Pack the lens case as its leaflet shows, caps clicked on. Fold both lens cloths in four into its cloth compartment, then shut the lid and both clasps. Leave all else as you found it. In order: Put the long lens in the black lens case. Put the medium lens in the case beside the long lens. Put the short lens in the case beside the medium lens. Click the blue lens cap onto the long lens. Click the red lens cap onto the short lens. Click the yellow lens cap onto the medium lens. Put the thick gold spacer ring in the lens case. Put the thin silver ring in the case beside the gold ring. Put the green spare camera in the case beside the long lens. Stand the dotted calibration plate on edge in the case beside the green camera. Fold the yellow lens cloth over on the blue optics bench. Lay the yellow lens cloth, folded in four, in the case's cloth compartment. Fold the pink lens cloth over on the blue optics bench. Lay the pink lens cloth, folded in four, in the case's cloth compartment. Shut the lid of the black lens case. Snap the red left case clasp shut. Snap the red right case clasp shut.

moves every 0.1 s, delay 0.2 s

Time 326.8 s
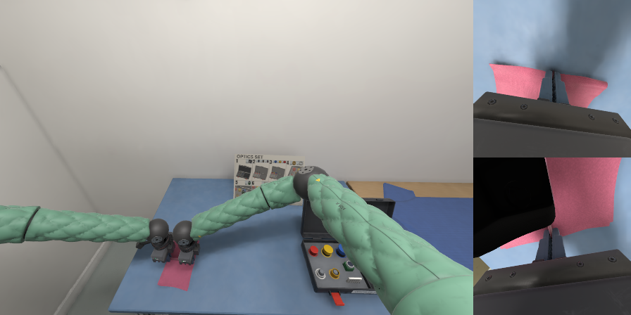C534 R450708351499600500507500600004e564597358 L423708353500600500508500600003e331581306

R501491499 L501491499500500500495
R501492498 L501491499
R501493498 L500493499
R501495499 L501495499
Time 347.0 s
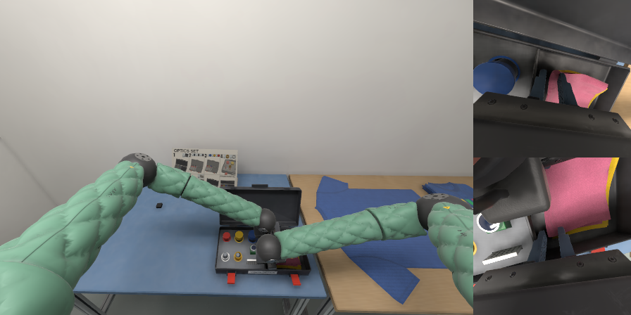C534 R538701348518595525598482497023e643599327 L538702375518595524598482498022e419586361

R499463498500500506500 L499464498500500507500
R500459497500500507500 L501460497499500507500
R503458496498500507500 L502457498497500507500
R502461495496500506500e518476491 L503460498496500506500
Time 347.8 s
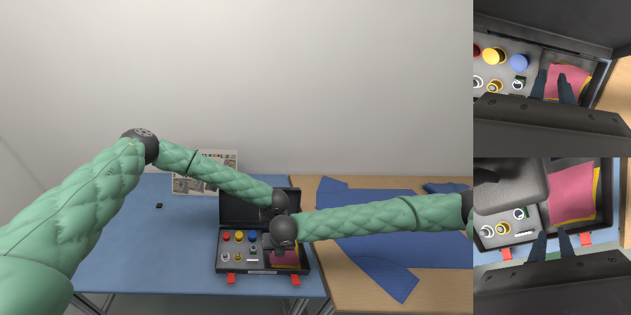C534 R537676346501598522600499498023e655585320 L538676375502598519600499498022e424566365

hold
hold
hold
R507496499499502500497 L498491500499500500505
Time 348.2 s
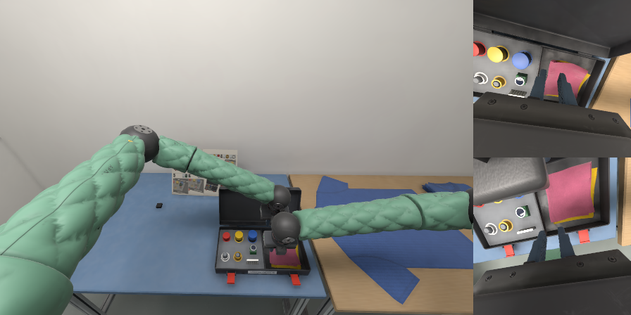C534 R538674346501598521600500498023e656584319 L538674375501598517600500498022e424565365

R516494501498503500500 L497482503498500500516e497493500
R528492504497504500497 L496471506497500500500e494486500
R535491505497505500493 L496464507496500500511
R538490505496506500500 L495461509495500500500
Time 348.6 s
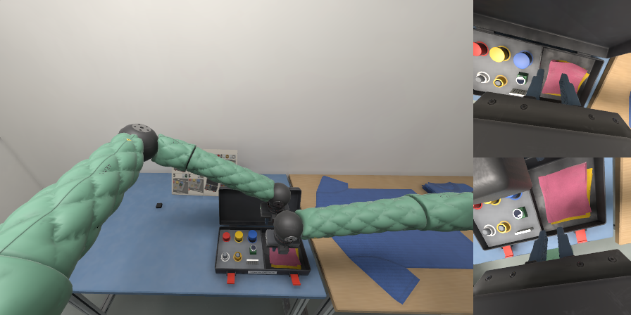C534 R541673346501598520600500496020e659583317 L538671375501599516600500498039e423563365

R538488506496506501497 L494461511494500500514
R538490506496506501500 L493464515493500500500
R539492506497506500500 L491467518491500500514e495491499
R539494506497506500500 L490471522489500500500
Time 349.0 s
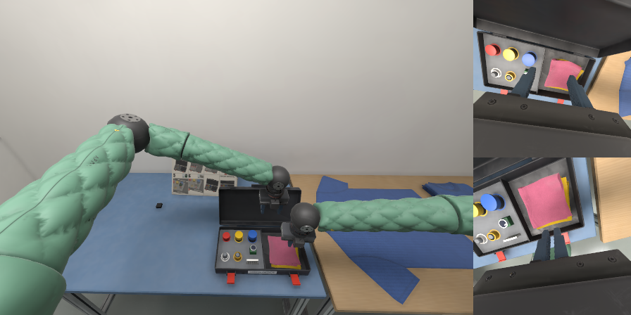C534 R556669349502599514599500488009e669577305 L536656379501600509600500498064e418555365

R539494506496506500500 L490473525488500500514
R540495506496507501500e515489475 L490476527487500501500
R540495507497507501503 L489477529486500501508
R540496507497507501503 L490484531487500500500
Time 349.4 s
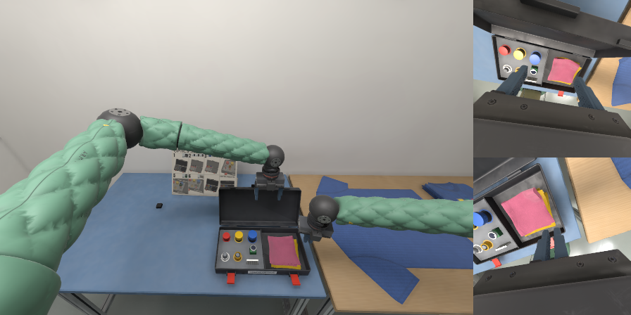C534 R573667352502600509598500480009e678572292 L533644389500600495600499498092e414552364

R539496506496506500491 L491492532488500500500e516516503
R540496506496506500500 L492503533489500500500e524518504
R537496506497506501500 L494509531491500500500
R528497504498505501500 L495510524494500500500
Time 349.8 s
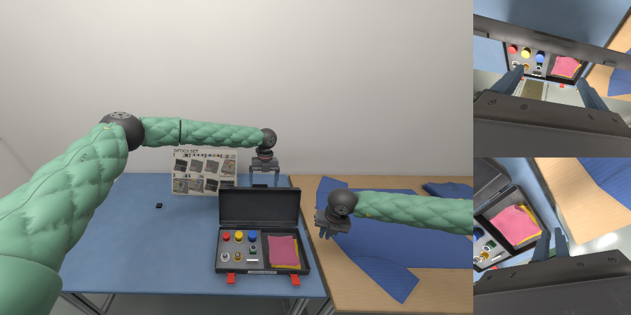C534 R590666355501600504596500470012e684568281 L529638402500597476600500498100e415555365

R519496502498503500500 L496506515496500500500
R507497500 L498502506
L498500501
hold
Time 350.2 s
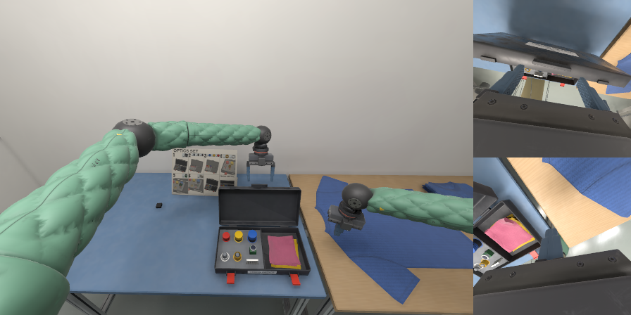C534 R602665357500600500593500464000e686566273 L527641412500594466600499498100e421560365

hold
hold
R500499499
L499500499
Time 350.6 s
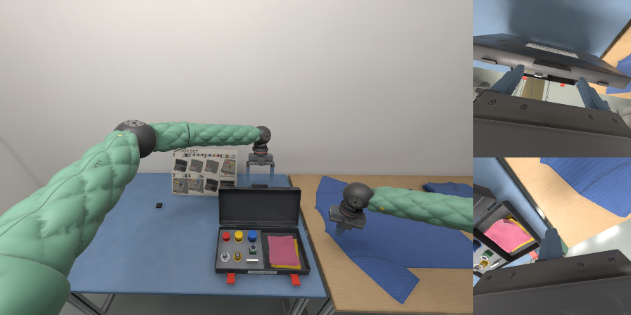C534 R602665357500600500593500464000e687566273 L527642413500594466600499498100e422561365

L499502498
L499506496500500501497
L499510494
L499512494e510510500
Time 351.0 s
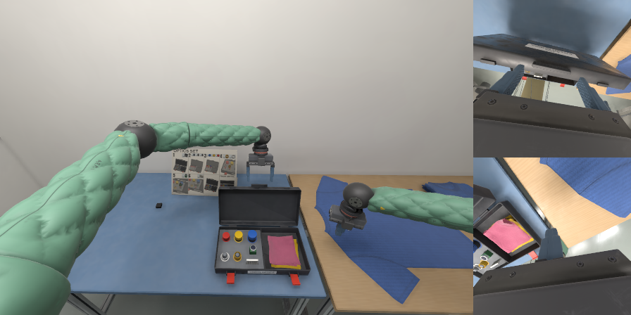C534 R602665357500600500593500464000e687566273 L527642413500594466600500498100e422561365

L499513494500500500497e510510500
L499509495501500500495
L499507495
L498503497
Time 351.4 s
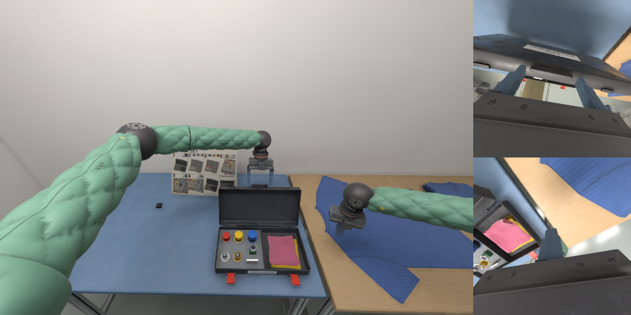C534 R602665357500600500593500464000e687566273 L527648411499594466600500498094e422563365

hold
hold
hold
hold
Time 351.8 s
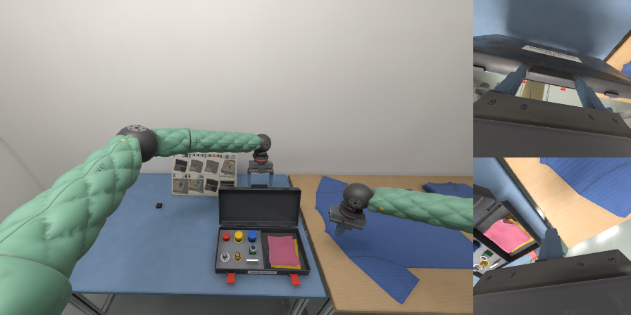C534 R602665357500600500593500464000e687566273 L527650410499594466600501498092e422565365

hold
L498498499
hold
hold
hold
L499498499500500500478
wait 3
